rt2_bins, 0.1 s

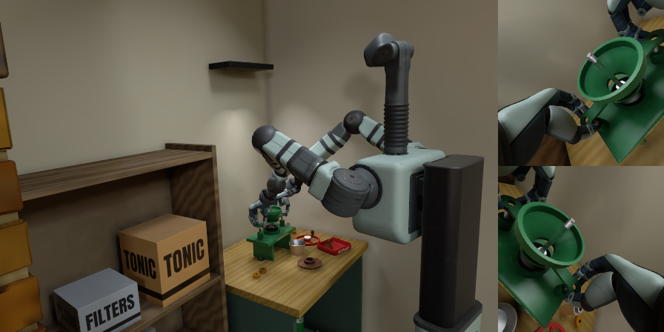R 606 -78 149, 0 0 -100, 96 29 0, 21, tips 12 19 105, 20 52 105, 5 52 105, -8 36 47. L 570 80 151, 1 2 -100, -99 -16 -1, 21, tips 13 -22 104, 21 -55 105, 5 -56 105, -8 -36 47. Base. Camera -462 957 639, 76 -62 -18, -64 -77 -5

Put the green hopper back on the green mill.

0 129 128 126 128 128 128 236 128 128 128 128 128 128 128 128 128 128 128 128 128 128 126 128 128 128 237 128 128 128 128 128 128 128 128 128 128 128 128 128 128 128
